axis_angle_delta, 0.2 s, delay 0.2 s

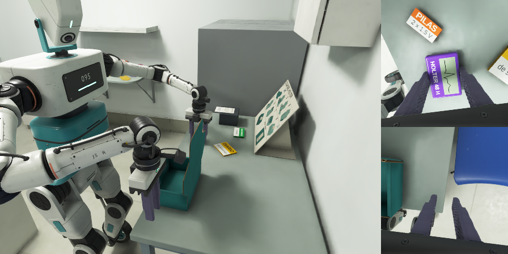R 499 -263 127, 0 0 -100, 0 -100 0, 32. L 491 334 16, 0 0 -100, 99 -16 0, 59. Base. Camera 728 -693 650, -23 85 -47, 97 26 0

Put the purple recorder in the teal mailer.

right position: 0.0 0.0 0.0
left position: -1.2 -9.5 6.6; rotation: -0.11 -0.12 -0.99 25.3; gripper: 4.6
base: 0.0 0.0 0.0
